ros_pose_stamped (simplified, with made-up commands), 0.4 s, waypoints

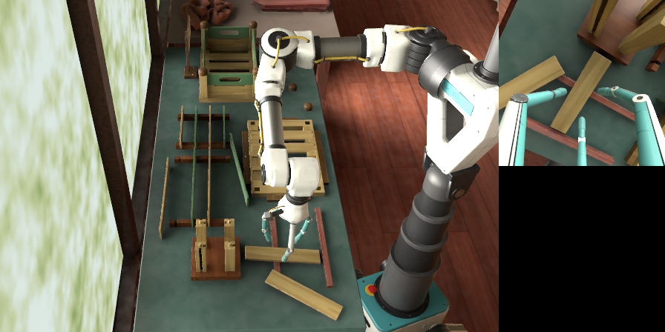R 480 -29 48, 10 -4 -99, -33 -94 0, 71, tips 0 -42 199, 36 21 199, -37 21 199. Base. Camera 949 829 1328, -27 -65 -71, -93 36 2
pose: {position: {x: 0.4805, y: -0.0295, z: 0.0479}, orientation: {x: 0.984, y: -0.169, z: 0.051, w: 0.010}}
gripper: {position: 0.0715}
thumb: {thumb_x: 0.0000, thumb_y: -0.0419, thumb_z: 0.1994}
index: {index_x: 0.0365, index_y: 0.0215, index_z: 0.1992}
middle: {middle_x: -0.0367, middle_y: 0.0208, middle_z: 0.1994}
base: {forward: 0.0000, left: 0.0000, turn_left: 0.000}

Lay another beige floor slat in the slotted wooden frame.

pose: {position: {x: 0.4797, y: -0.0313, z: 0.0192}, orientation: {x: 0.984, y: -0.169, z: 0.051, w: 0.010}}
gripper: {position: 0.0716}
index: {index_x: 0.0366, index_y: 0.0212, index_z: 0.1992}
middle: {middle_x: -0.0371, middle_y: 0.0213, middle_z: 0.1994}
base: {forward: -0.0001, left: 0.0001, turn_left: 0.000}
